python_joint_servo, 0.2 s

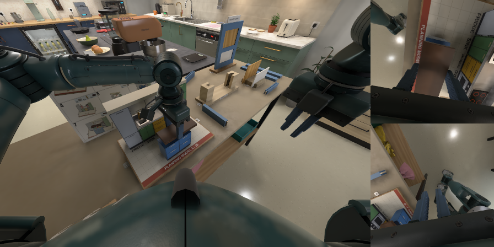R joints 125 71 -100 131 114 -100 122, 311 -266 232, 1 0 -100, -87 -50 -1, 16. L joints 97 24 -92 108 96 -89 34, 389 40 137, 0 1 -100, 77 64 1, 55. Torso joints 449. Base. Head 0 47. Camera 109 0 466, 68 0 -73, 0 -100 0
right.servo_j([2.180, 1.233, -1.741, 2.283, 1.984, -1.739, 2.121])
right.gripper.move(0.016)
left.servo_j([1.696, 0.414, -1.607, 1.893, 1.678, -1.554, 0.593])
left.gripper.move(0.055)
torso.move(0.449)
base.move(0.000, 0.000, 0.000)
head.move(0.001, 0.819)

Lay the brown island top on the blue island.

right.servo_j([2.179, 1.234, -1.741, 2.282, 1.984, -1.739, 2.119])
left.servo_j([1.684, 0.454, -1.614, 1.948, 1.658, -1.539, 0.617])
left.gripper.move(0.045)
